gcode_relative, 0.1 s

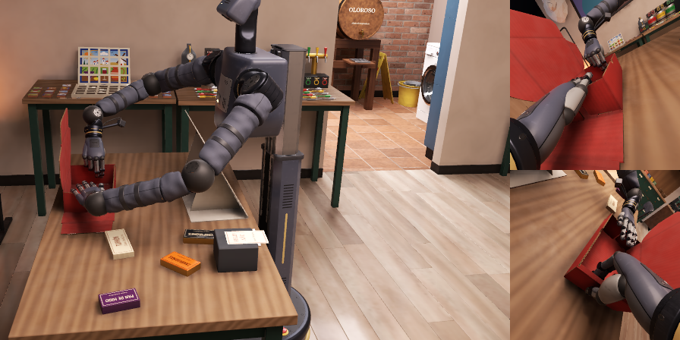R 523 -187 41, 0 -5 -100, 8 100 -5, 3, tips 16 31 125, 22 50 122, 6 49 121, -10 45 57, -23 41 51. L 555 41 7, -7 -54 -84, -19 83 -52, 26, tips 49 -106 74, 26 -140 101, 5 -154 102, -17 -145 98, -40 -123 84. Base. Camera 680 1772 790, -34 -87 -35, -94 35 5

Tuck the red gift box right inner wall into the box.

T1 G91 G1 X-0.1 Y-0.1 Z-3.9 A0.2 B0.0 C0.0 S0.0
T1 M100 (thumb) 0.8 0.7 -1.0
T2 G91 G1 X0.0 Y0.0 Z0.0 A0.0 B0.0 C0.0 S28.2
T2 M100 (index) -0.2 2.0 2.0
